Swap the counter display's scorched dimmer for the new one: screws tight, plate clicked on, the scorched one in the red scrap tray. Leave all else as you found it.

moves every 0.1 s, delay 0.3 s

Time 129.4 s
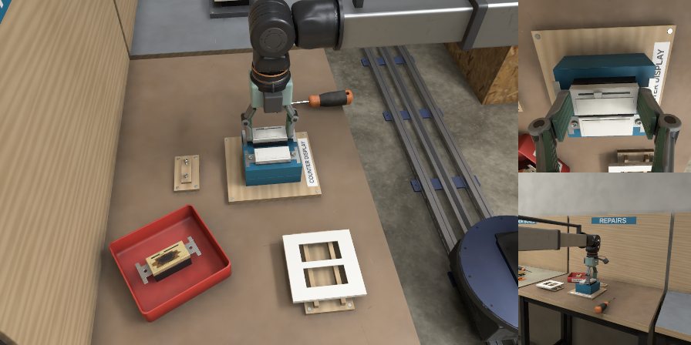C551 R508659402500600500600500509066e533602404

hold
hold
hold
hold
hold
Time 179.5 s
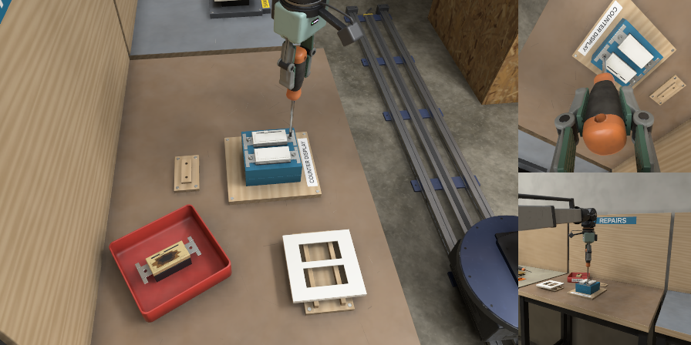C551 R519625404498600501422499438032e544572405

R500503499500585500500
R500503499500585500500
R500503500500585500500
R499503500500585500500
R499502500500585500500
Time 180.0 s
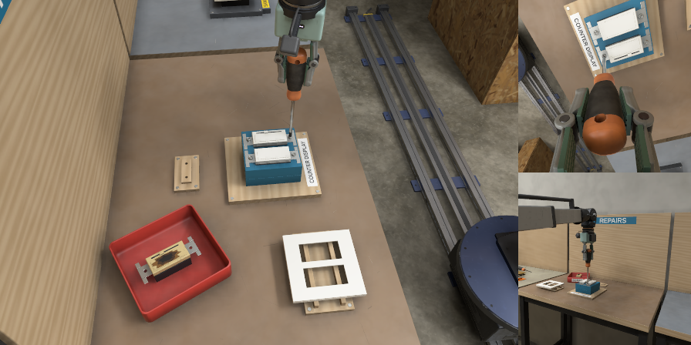C551 R519625403499600502409499541032e544572404

R499502500500585500500
R499502500500586500500
R499503500500586500500
R499502500500586500500
R499502500500585500500
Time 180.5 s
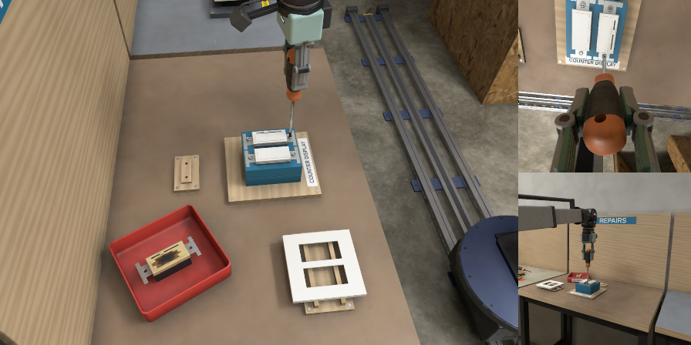C551 R519625403501600501497499600032e542572404

R500502500500585500500
R500502500500585500500
R500502500500585500500
R500502501499585500500
R500502501499585500500
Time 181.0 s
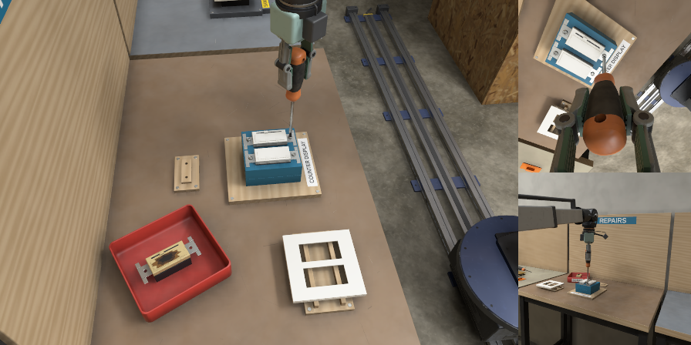C551 R518625403501600500583499556032e542572405

R500502501499582500500
R500499500500561500500
R500495500500532500500
R500494500500491500500
R500495500500457500500
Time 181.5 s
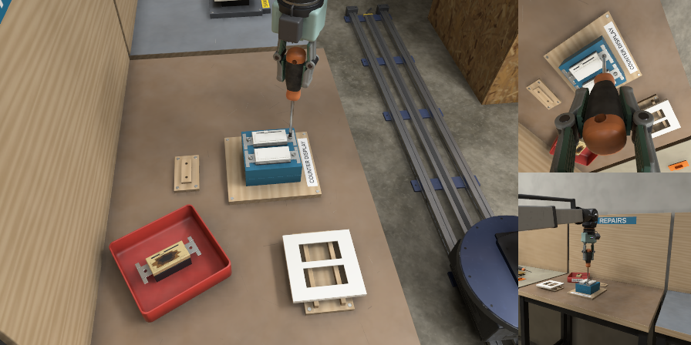C551 R518625404500600498581499442032e543572406

R500498500500433500500
R500499499500422500500
R500500499500418500500
R500499499500417500500
R500500500500416500500
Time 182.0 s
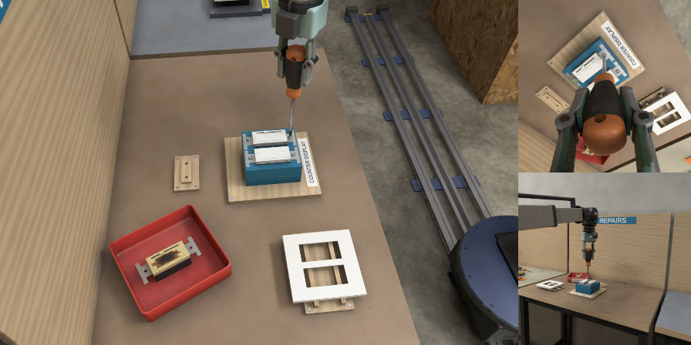C551 R518624404500600498590500456032e543571406

R500500500500416500500
R501500500500416500500
R501500500500416500500
R501500500501416500500
R500500500501416500500
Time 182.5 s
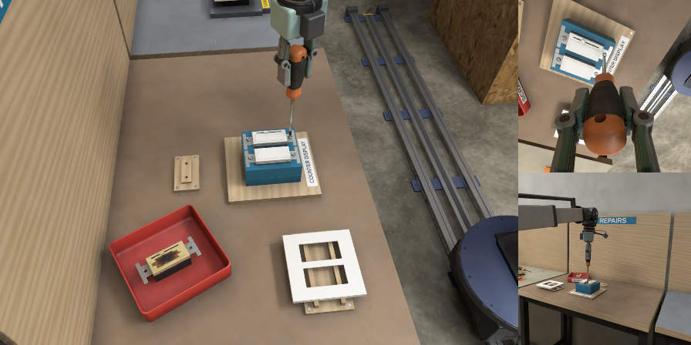C551 R518624403501600499572500569032e542571405

R500500500500416500500
R500499500500415500500
R500499500500415500500
R500499500500416500500
R500500500500416500500
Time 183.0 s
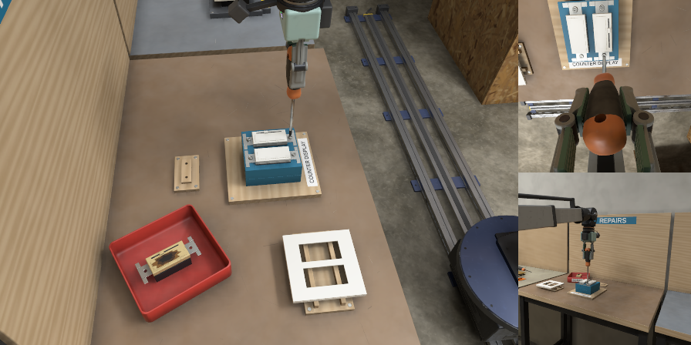C551 R519624403501600501469499595032e543571404

R500500501500416500500
R500500501500416500500
R500500501500416500500
R500500500500416500500
R500500500500420500500
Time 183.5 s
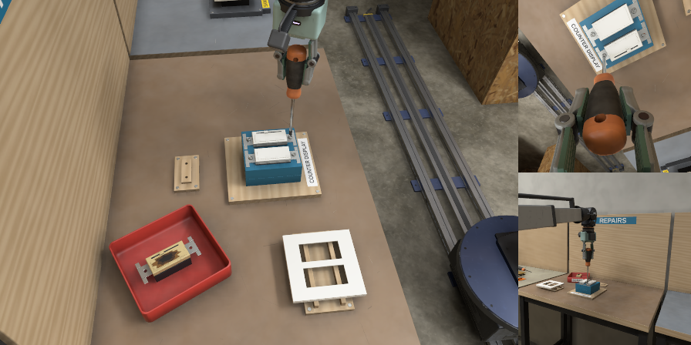C551 R519624403500600501403499524032e543571404

R500500500500440501500
hold
hold
R500499500500495500500
hold
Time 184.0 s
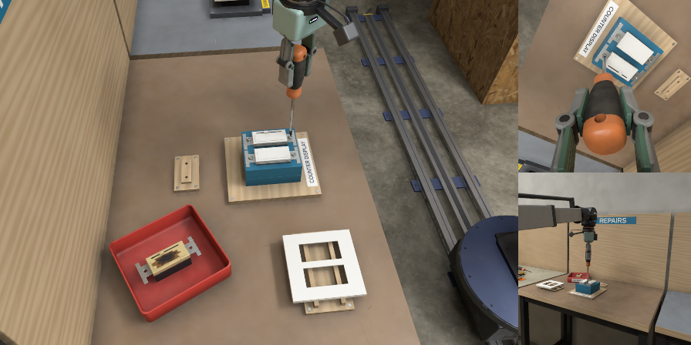C551 R519624404498600500436499423032e544571405

hold
R500504500
R500507500500503500500
R500508500500523500500
R500505500500546500500
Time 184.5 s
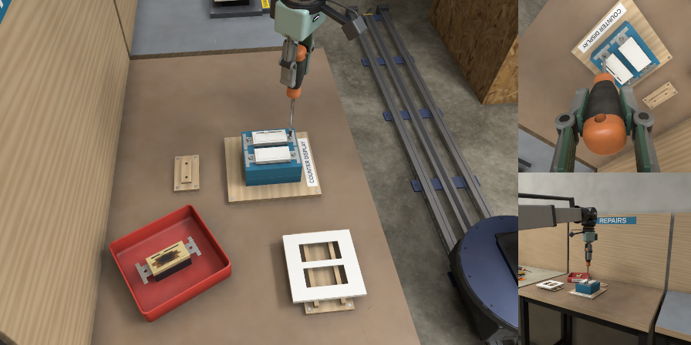C551 R519624404498600500442499418032e544571405

R500502500500566500500
R500502500500575500500
R500502499500579500500
R500502499500580500500
R500502499500581500500
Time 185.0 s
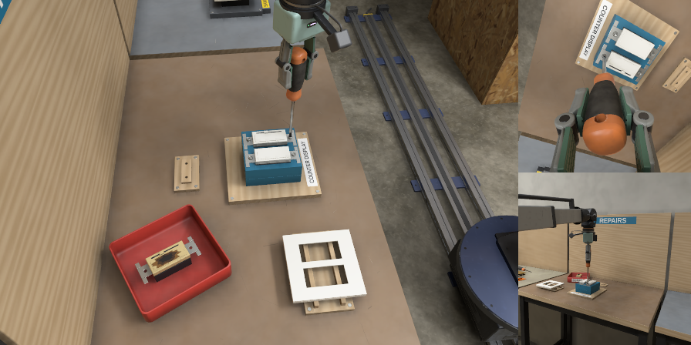C551 R519625404498600501407499462032e544572405

R500502500500581500500
R500502500500581500500
R500502500500580500500
R500502500500580500500
R500502500500581500500
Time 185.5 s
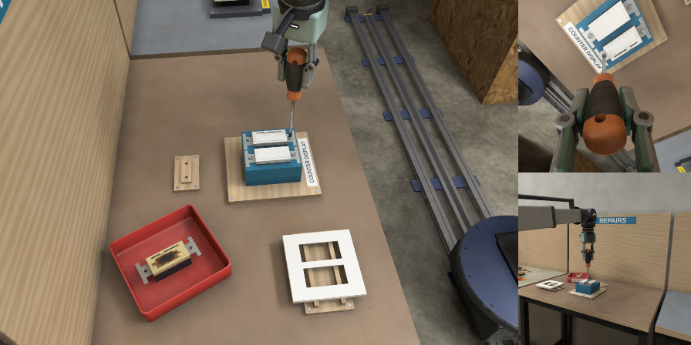C551 R519625403500600502422499563032e543572404

R499502500500581500500
R499502500500582500500
R499502500500582500500
R499502500500579500500
R500502500500559500500
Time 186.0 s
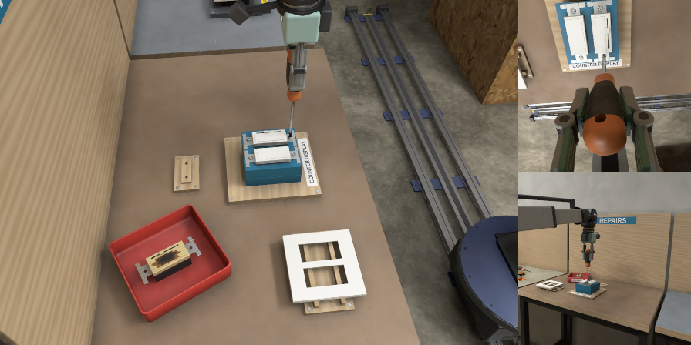C551 R519625403501600501515499599032e542572404

R500502500499537500500
hold
hold
hold
hold
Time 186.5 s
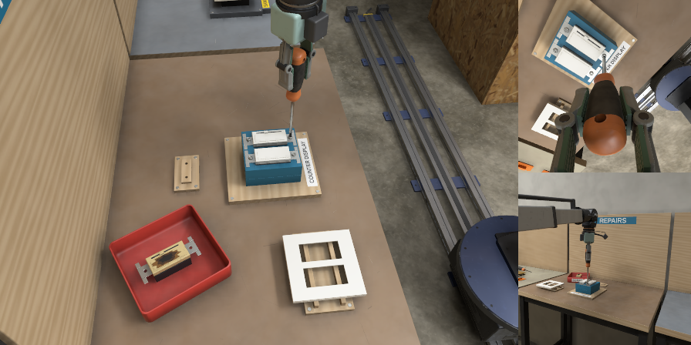C551 R519625403501600500575499566032e542572405

R500502500500498500500
R500502500500493500500
R500500500
R500497500500494500500
R500490500
R499484500500495500500
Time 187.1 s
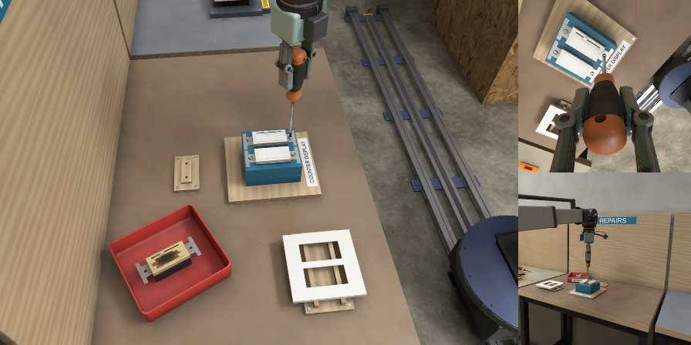C551 R519625403501600500574499567032e543572405

R496484500500482500500
R492489499499466500500
R489494499499450500500
R487497499499440500500
R486499499500435501500
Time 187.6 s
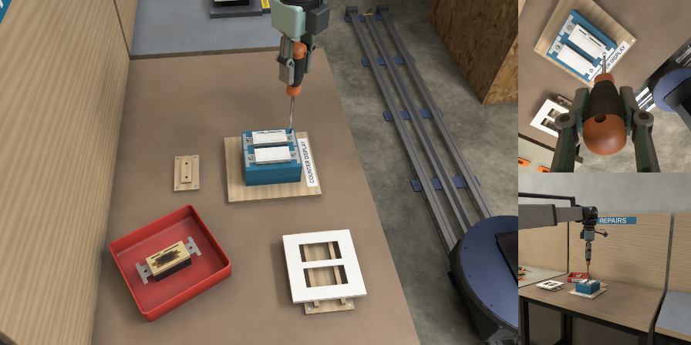C551 R518622403501600500565499576032e542569405

R486500499500433501500
R486500499500432501500
R486500499500432501500
R485500498500432501500
R485500498500432501500
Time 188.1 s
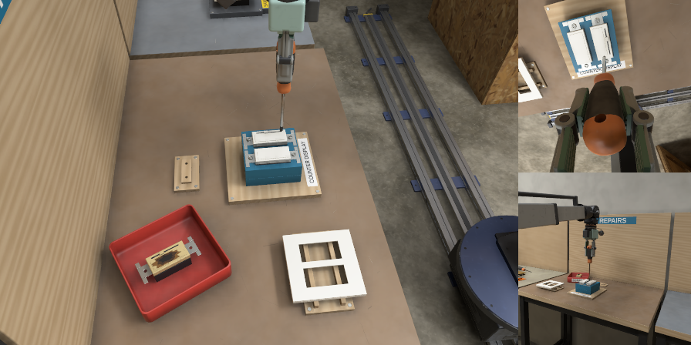C551 R513621403501600500491500600032e537568404

R485500498500431501500
R485500499500431501500
R485500499500431501500
R486500499500431501500
R486501499501431501500
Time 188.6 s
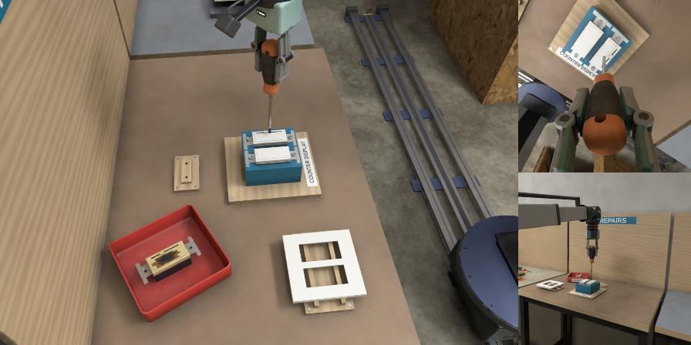C551 R507621402500600500416500553032e532568404

R486501499501432501500
R486500499501434501500
R487500499501437500500
R489500499501449500500
R492500499501462500500
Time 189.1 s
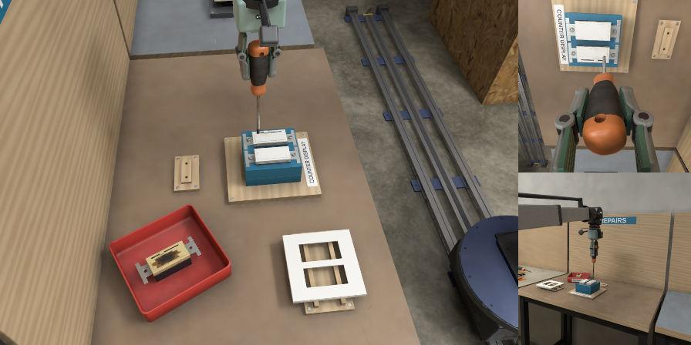C551 R502621402499600500406499465032e527568404

R495500499500477501500
hold
hold
hold
hold
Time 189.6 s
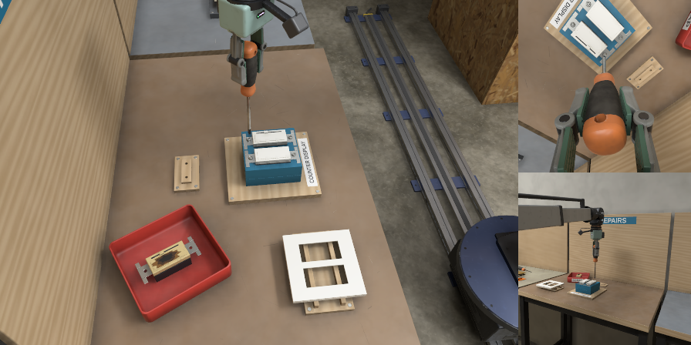C551 R498621402498600500440499420032e524568403

hold
R500502500
R500504500501500500500
R500506500
R500507499
R500509499
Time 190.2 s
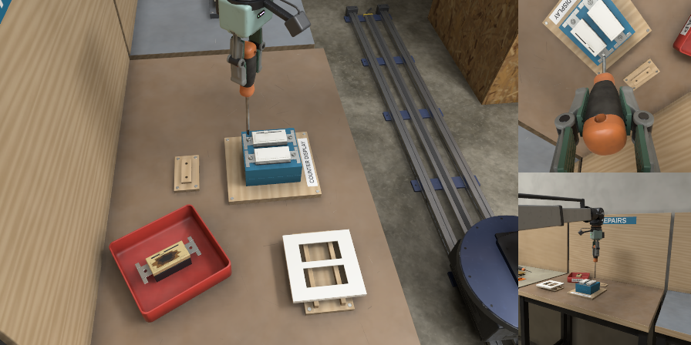C551 R498622402498600500442499418032e524568403

R500510500500504500500
R500508500500525500500
R500504500500549500500
R500502499500569501500
R500502499500579500500
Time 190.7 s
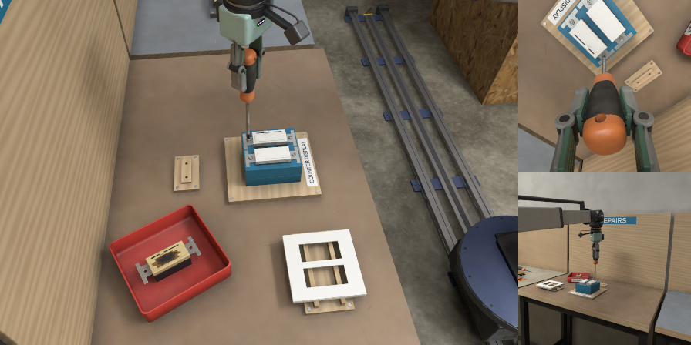C551 R498625402498600501438499422032e524571403

R499502499500583500500
R499502500500584500500
R499502500500584500500
R499502500500585500500
R499502500500585500500
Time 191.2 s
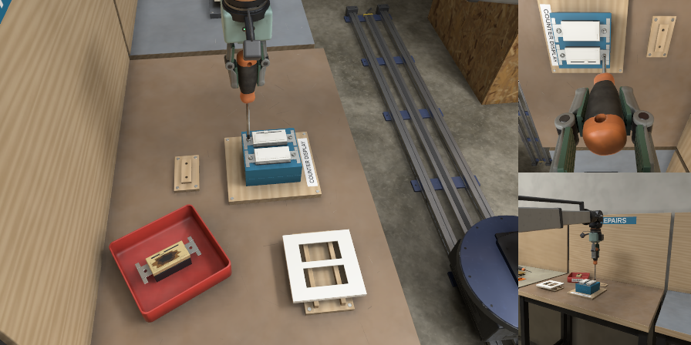C551 R498625401499600502400499509032e523571402

R499502500500585500500
R499502501500585500500
R500502501500585500500
R500502501500585500500
R500502501500585500500
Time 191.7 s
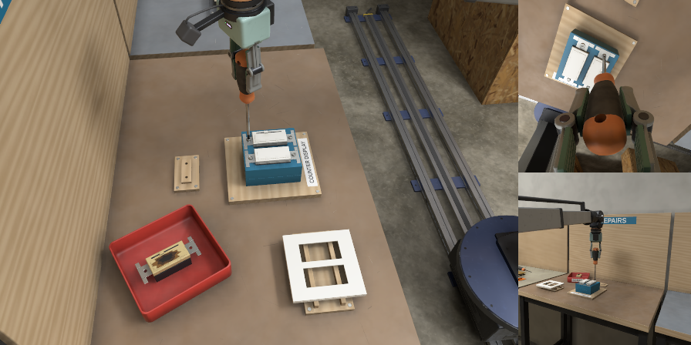C551 R498625401502600502464499593032e521571402

R500502501500585500500
R500502501500585500500
R500502500500585500500
R500502500500585500500
R500502500499584500500
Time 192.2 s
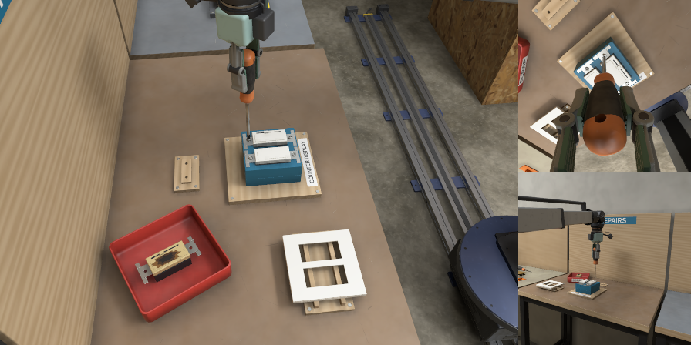C551 R498625402502600499560499580032e521571403

R500502501499584500500
R500502500499585500500
R500502500499581500500
R500502500500560500500
R500502500500536500500
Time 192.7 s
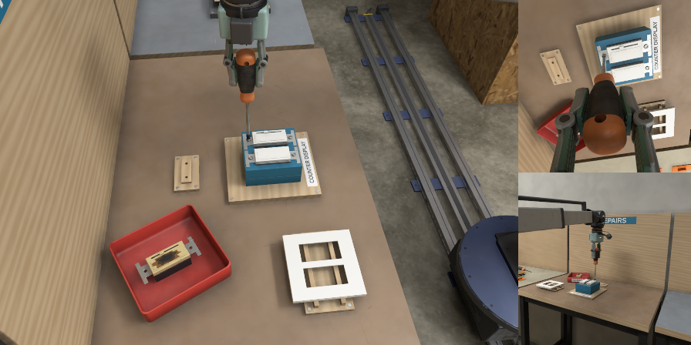C551 R498625402500600498598499481032e522571404

hold
hold
R500502500
hold
hold
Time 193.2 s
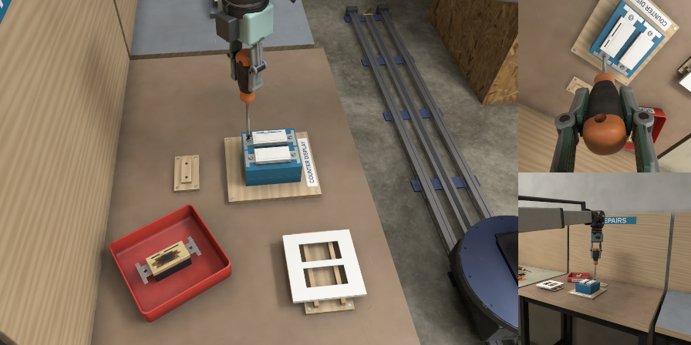C551 R498625402499600498567499426032e523571404

R500499500
R500495500499496500500
R500495500499475500500
R500495500499451500500
R500497500500431500500
R499499500500421500500
R499499500500418500500
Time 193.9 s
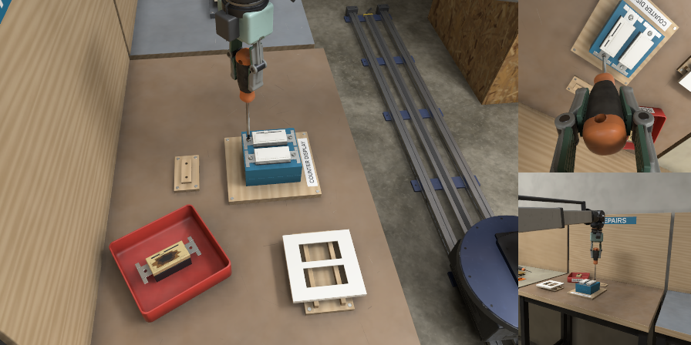C551 R498624402499600497575499434032e523570405

R499500500500416500500
R500500500500416500500
R500500499500416500500
R500499499500416500500
R500499499500416500500
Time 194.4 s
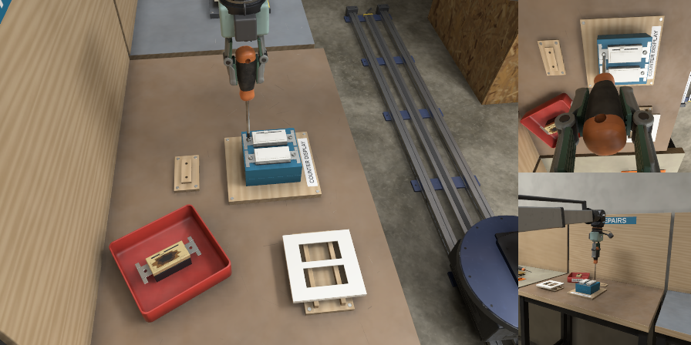C551 R498623402501600498598499520032e521570404

R500500500500416500500
R500500499500416500500
R500500499500416500500
R500500499500416500500
R501500500500416500500
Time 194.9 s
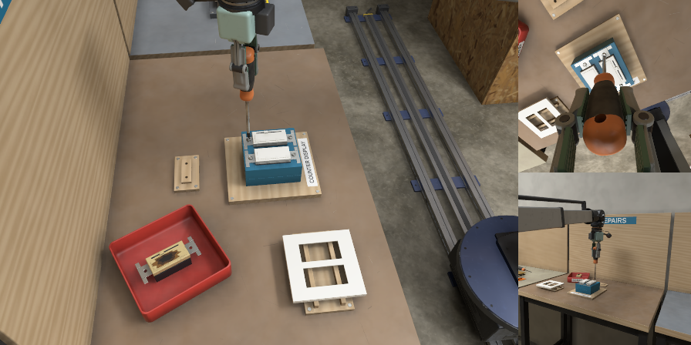C551 R498623402503600501513499599032e521570403

R501500500500415500500
R501499500500415500500
R501499500500416500500
R501499500500416500500
R501500501500416500500
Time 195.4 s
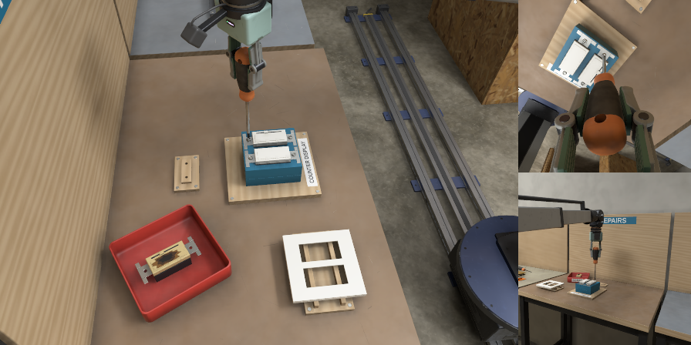C551 R498624401501600502423499564032e522570402

R500500501500416500500
R500501501500420500500
R500504500500440500500
R500507500500469500500
R500507500500509500500
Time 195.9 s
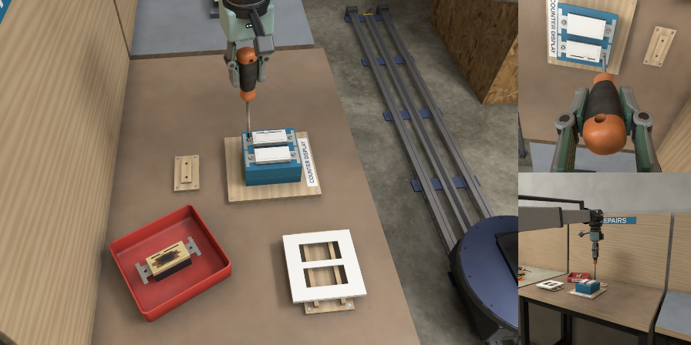C551 R498624402498600502409499459032e524570402

R500504500500544500500
R500504500500568500500
R499503499500579500500
R499503499500583500500
R499503499500584500500
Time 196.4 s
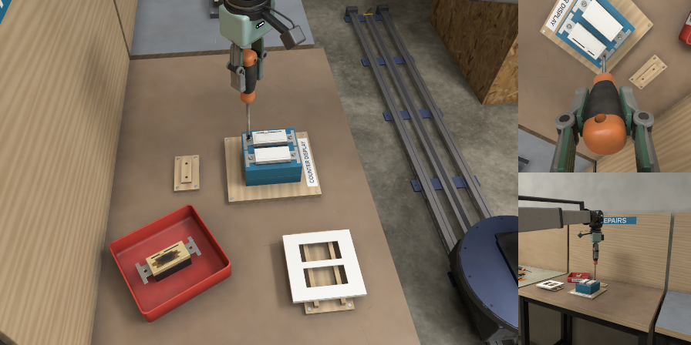C551 R498625402498600501422499438032e524571402

R499503500500585500500
R499503500500585500500
R499503500500586500500
R499503500500586500500
R499503500500585500500
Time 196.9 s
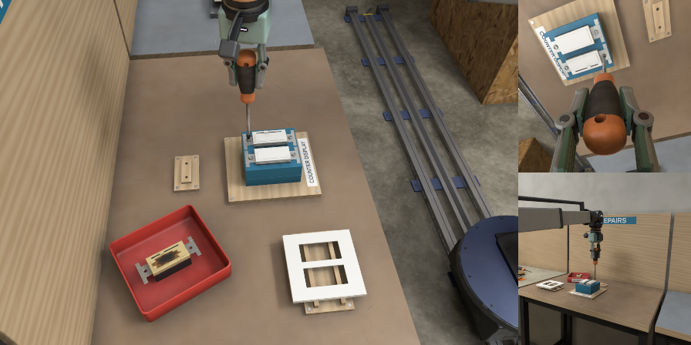C551 R498625401500600503409499540032e522571402

R499503501500585500500
R499503501500585500500
R500503501500586500500
R500503501500586500500
R500503500500585500500
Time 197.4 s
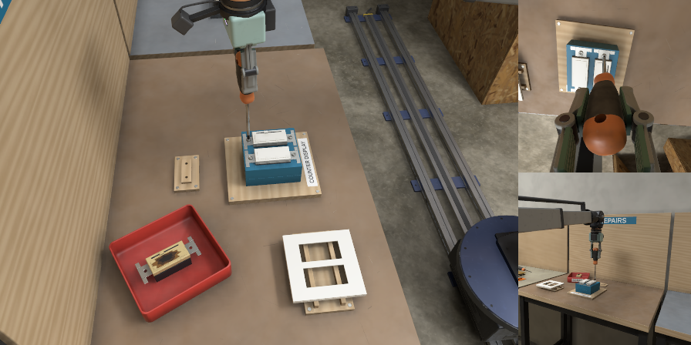C551 R498625402502600501497499600032e521571403

R500503500500585500500
R500503500500585500500
R500503500499585500500
R500503500499586500500
R500503500499586500500
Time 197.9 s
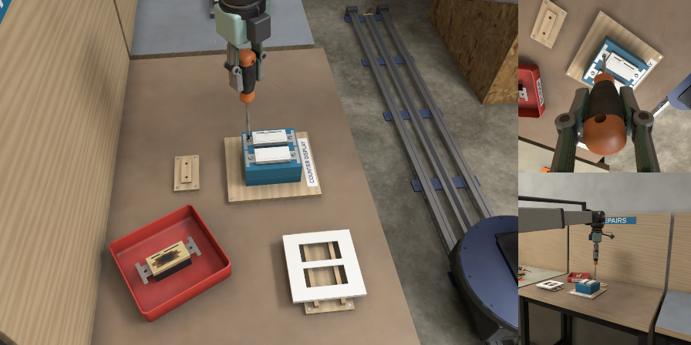C551 R498625402502600499589499546032e521572404

R500502500499581500500
R500499500499560500500
R500495500500532500500
R500495500500492500500
R500495500500457500500
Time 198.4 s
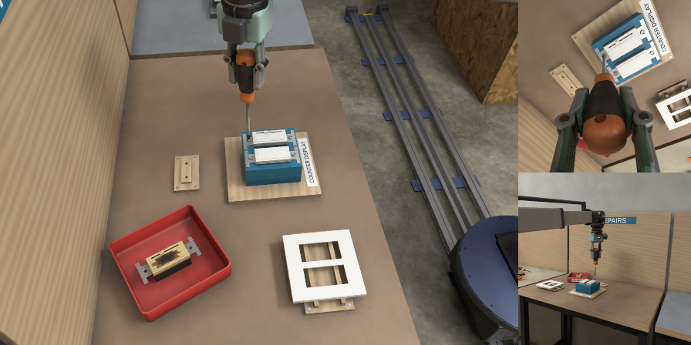C551 R498625402499600498581499442032e523572404

R500497500500433500500
R499499500500422500500
R499499500500418500500
R500500500500416500500
R500500499500416500500
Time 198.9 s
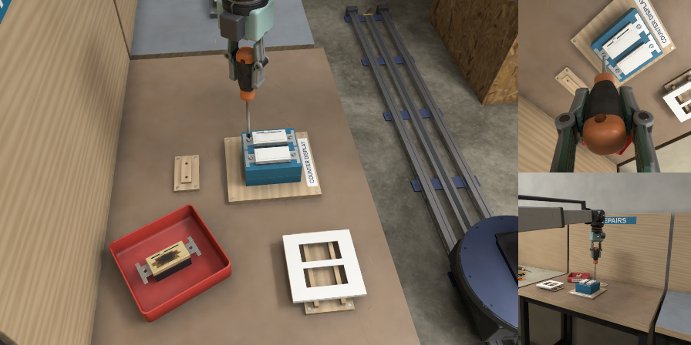C551 R498624402500600498594499466032e522570405

R500500499500416500500
R500500499500416500500
R500500500500416500500
R500500500500416500500
R500500499500416500500
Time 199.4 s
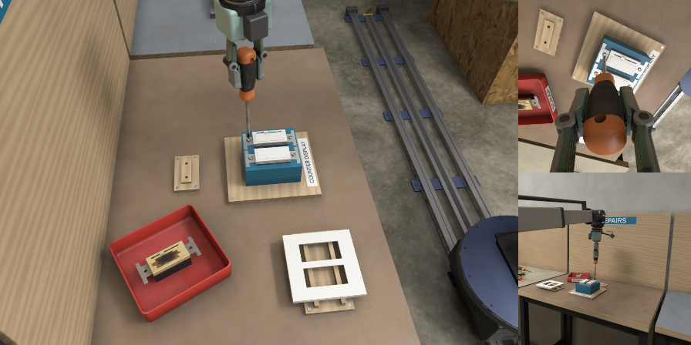C551 R498624402502600498579499561032e521570404

R500499499500416500500
R500499499500416500500
R500499500501415500500
R501500500501415500500
R501500500500416500500
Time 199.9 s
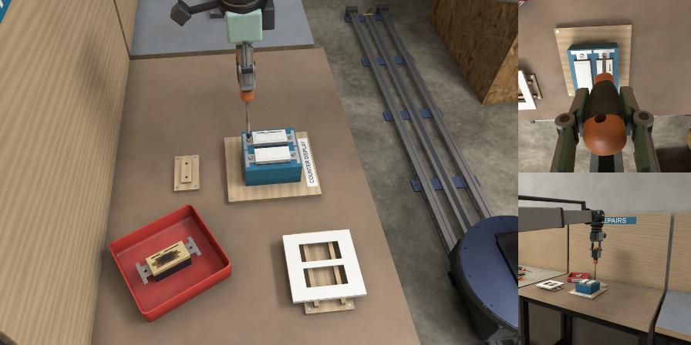C551 R498624402502600501480500598032e521570403

R501500500500416500500
R501500500500416500500
R500500500500416500500
R500500500500416500500
R500500501500420500500
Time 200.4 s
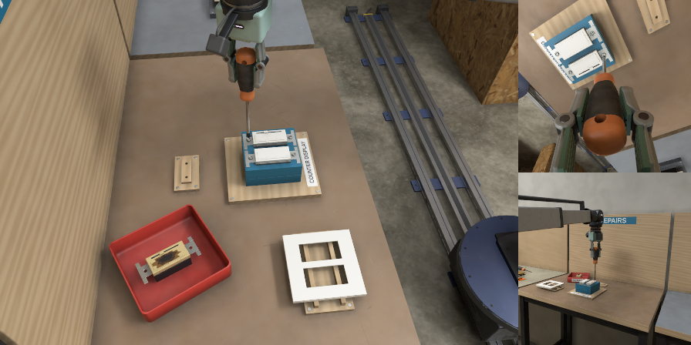C551 R498624401500600503401499513032e523570402

R500499501500440500500
hold
hold
R500500500
R500500500500498500500
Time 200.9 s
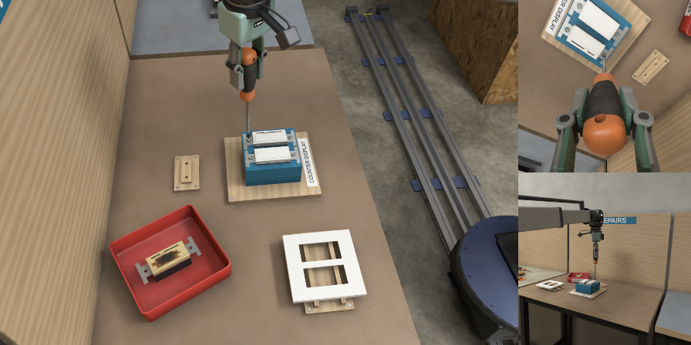C551 R498624402498600501436499423032e524570403

hold
hold
hold
R500504500
R500507500500504500500
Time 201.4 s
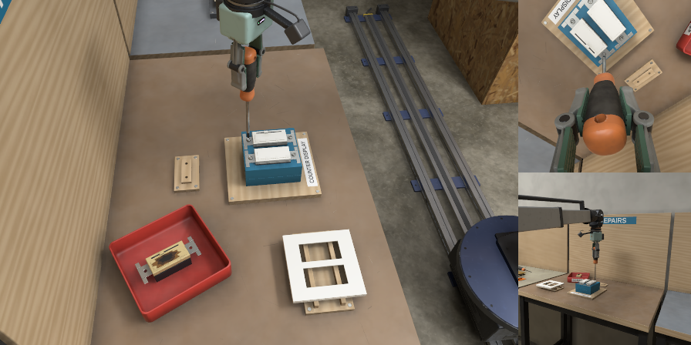C551 R498624402498600501442499418032e524570403

R500507500500525500500
R500505499500549500500
R500503499500569500500
R500503499500579500500
R499503500500583500500
R499503500500584500500
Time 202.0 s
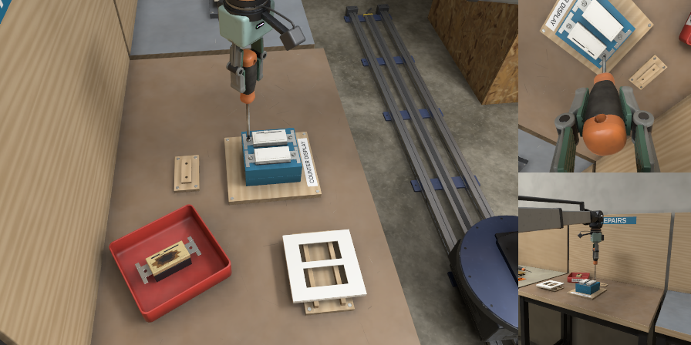C551 R498625402498600501422499438032e524572402

R499503500500585500500
R499503500500585500500
R499503500500585500500
R499503500500585500500
R499503500500585500500
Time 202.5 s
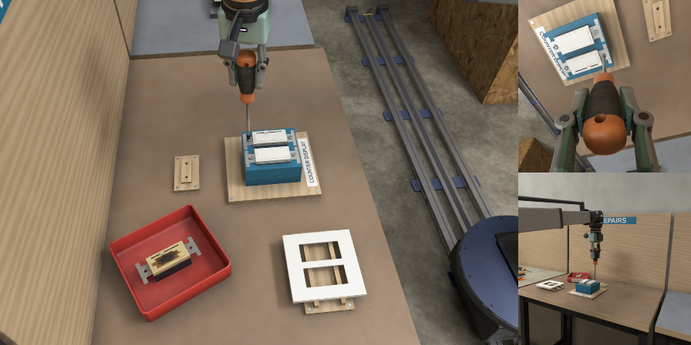C551 R498625402500600503405499530032e522572402

R499503500500585500500
R500503501500584500500
R500503501500584500500
R500503501500585500500
R500503500500585500500
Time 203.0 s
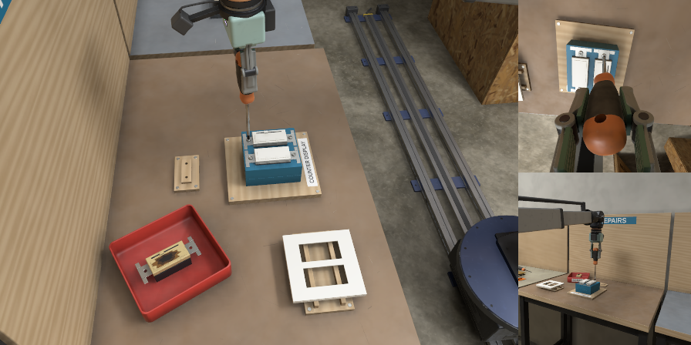C551 R498625402502600501498499600032e521572403

R500503500500585500500
R500503500500585500500
R500503501500585500500
R500503501499585500500
R500503500499585500500
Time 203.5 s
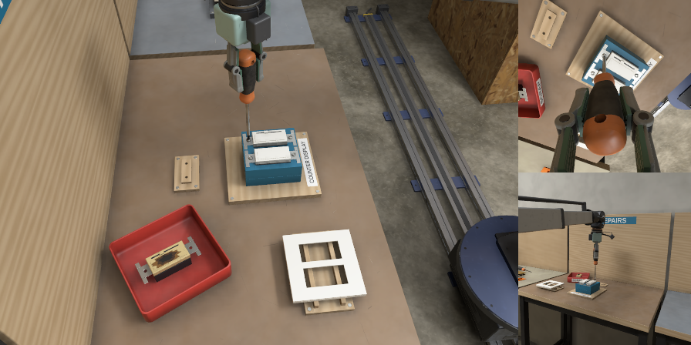C551 R498625402502600499589499546032e521572404

R500502500500581500500
R500499500500560500500
R500495500500531500500
R500495500500491500500
R500495500499456500500
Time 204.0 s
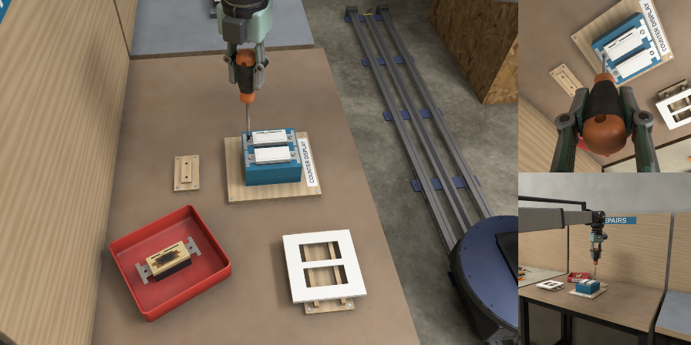C551 R498625402499600497586499449032e523572405

R500497500500433500500
R499499500500422500500
R499499500500418500500
R500500500500417500500
R500500500500416500500
